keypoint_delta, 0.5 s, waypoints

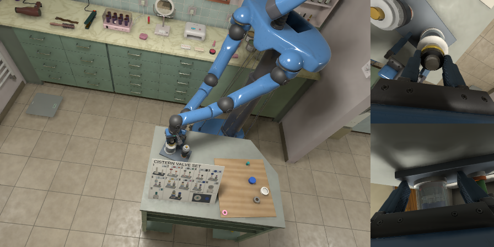R 126 1403 751, -28 69 -67, 92 0 -38, 94. L 104 1294 717, 0 100 0, -97 0 -24, 44. Base. Camera 2287, 12 83 55, 99 -15 0

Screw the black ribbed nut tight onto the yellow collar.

R499510500503504504503504504 L498501498505501517497501485 B500500500
